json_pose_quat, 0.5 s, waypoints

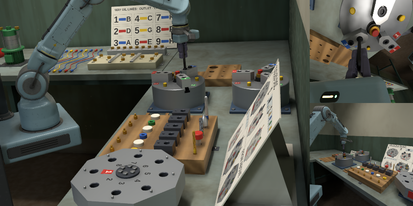R 626 -130 186, 1 1 -100, -98 -17 -1, 7. Base. Camera -163 -1643 622, 37 86 -35, 90 -42 -9
{"arm": {"position": [0.626, -0.130, 0.186], "rotation": [0.006, -0.766, 0.643, -0.002], "gripper": 0.007}, "base": [0.000, 0.000, 0.000]}

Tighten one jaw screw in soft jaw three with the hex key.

{"arm": {"position": [0.630, -0.128, 0.186], "rotation": [0.005, -0.501, 0.866, -0.001], "gripper": 0.000}}
